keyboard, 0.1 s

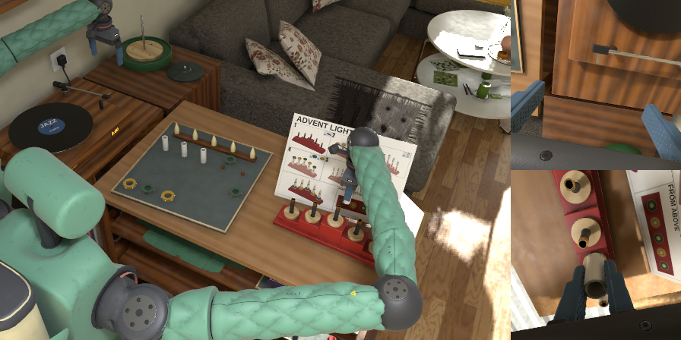R 358 1151 1133, 0 100 0, 46 0 89, 20. L -481 1070 1708, 0 100 0, -87 0 49, 110. Camera 1361, 4 69 73, 100 -6 0

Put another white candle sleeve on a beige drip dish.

R> d15 f4 s11 x9
